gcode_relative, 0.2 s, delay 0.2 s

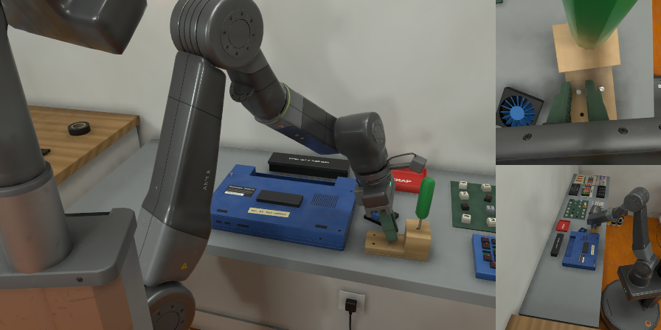R 295 -451 851, -11 -31 -94, -95 33 0, 17. Base. Camera -486 -192 1438, 88 3 -47, 0 -100 -5

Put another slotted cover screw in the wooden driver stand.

G91 G1 X0.4 Y0.2 Z13.5 A0.0 B0.0 C0.0 S17.2
